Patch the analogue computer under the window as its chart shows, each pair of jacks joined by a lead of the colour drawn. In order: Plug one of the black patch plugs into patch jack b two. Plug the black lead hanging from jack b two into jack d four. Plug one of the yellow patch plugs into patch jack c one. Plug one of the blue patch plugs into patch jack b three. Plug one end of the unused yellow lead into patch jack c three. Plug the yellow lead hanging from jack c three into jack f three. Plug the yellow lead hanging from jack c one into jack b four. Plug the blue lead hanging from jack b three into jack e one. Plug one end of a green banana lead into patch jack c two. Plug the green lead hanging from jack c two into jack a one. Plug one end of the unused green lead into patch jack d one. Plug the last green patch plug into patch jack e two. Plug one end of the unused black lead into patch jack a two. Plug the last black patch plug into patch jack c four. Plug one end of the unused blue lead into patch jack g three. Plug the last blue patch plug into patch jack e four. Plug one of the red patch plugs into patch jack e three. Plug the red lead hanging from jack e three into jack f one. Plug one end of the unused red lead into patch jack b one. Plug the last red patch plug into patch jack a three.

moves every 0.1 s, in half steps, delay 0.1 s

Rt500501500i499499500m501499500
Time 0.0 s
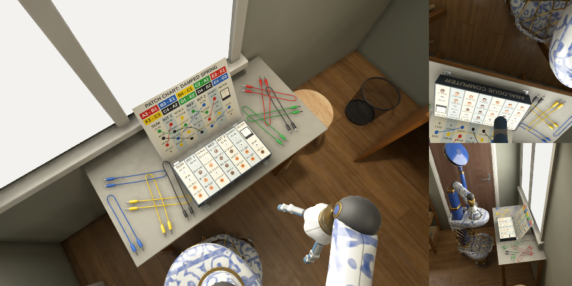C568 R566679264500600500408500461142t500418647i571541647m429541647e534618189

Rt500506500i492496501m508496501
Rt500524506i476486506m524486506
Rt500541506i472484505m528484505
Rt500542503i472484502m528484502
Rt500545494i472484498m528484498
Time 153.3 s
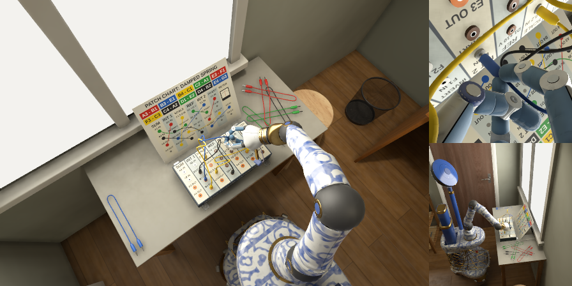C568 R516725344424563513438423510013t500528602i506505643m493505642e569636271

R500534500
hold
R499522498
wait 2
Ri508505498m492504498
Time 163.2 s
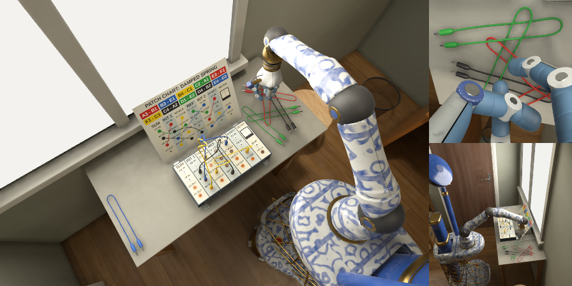C568 R553715384501597476500524597026t500528602i515509647m485509646e584630328

R502552519496586506500
R501552517493586508500e503510512
R501552513490576507500
R499552507491558504500
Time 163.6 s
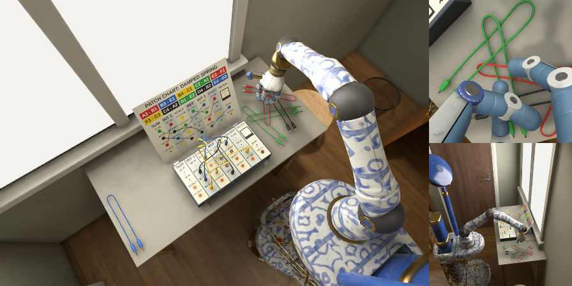C568 R552726388481595477557530576026t500528602i515509647m485509646e585632331

R494548501493538503500
R488540492
R489528490
R493510494
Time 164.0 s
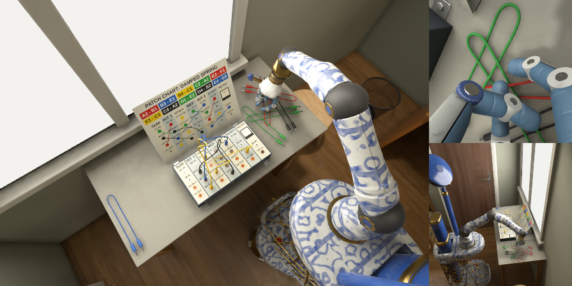C568 R550737387474594478573534559026t500528602i515509647m485509646e585636334

hold
hold
hold
R490506492
R479514483
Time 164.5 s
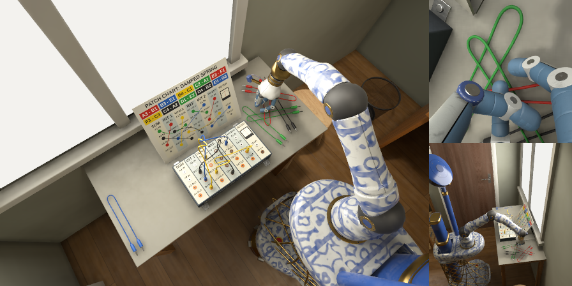C568 R550737387474594478573534560026t500528602i515509647m485509646e584636333

R475518478
R478520479
R485526487
R493528494
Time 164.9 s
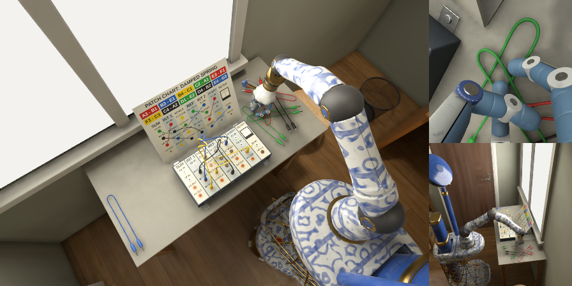C568 R545741383474594478573534560026t500528602i515509647m485509646e582636332

R497518499
Ri502501501
R498508496i502503502m500504502
Ri504505503m499506503
